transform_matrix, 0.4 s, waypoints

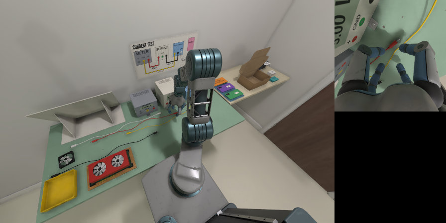R 468 -178 61, 1 8 -100, -99 14 0, 52, tips 0 -31 159, 45 0 158, 0 39 160, -36 0 158. Base. Head -28 51. Camera 7 128 737, 55 -29 -78, -46 -89 0
matrix: -0.136 -0.991 0.013 0.468 -0.987 0.136 0.082 -0.178 -0.083 -0.002 -0.997 0.061; gripper: 0.052; thumb: 0.000 -0.031 0.159; index: 0.045 0.000 0.158; middle: 0.000 0.039 0.160; ring: -0.036 0.000 0.158
base: 0.000 0.000 0.000
head: -0.482 0.897

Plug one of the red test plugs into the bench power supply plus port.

gripper: 0.027; thumb: 0.000 -0.022 0.157; middle: 0.000 0.023 0.157; ring: -0.011 0.000 0.147
head: -0.480 0.897
